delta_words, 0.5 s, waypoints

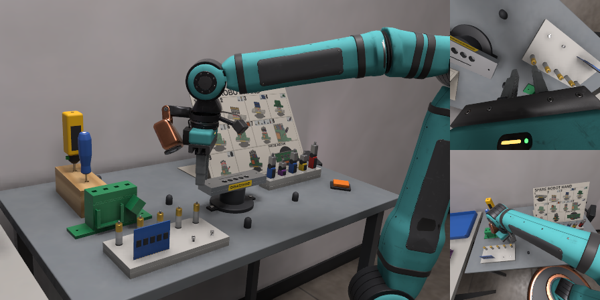R -29 347 934, 1 100 1, -13 1 -99, 28. Camera 474, 2 29 96, 100 -7 0

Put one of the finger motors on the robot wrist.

R left 8 down 31 near 21 tipnear 1 ccw 1
